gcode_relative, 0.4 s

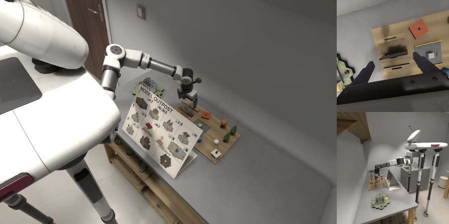R 802 43 111, 24 1 -97, 8 -100 1, 106. Base. Camera 105 -461 931, 49 46 -74, 74 -67 7

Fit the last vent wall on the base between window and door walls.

G91 G1 X4.4 Y0.0 Z-42.9 A0.0 B0.0 C-0.5 S106.4
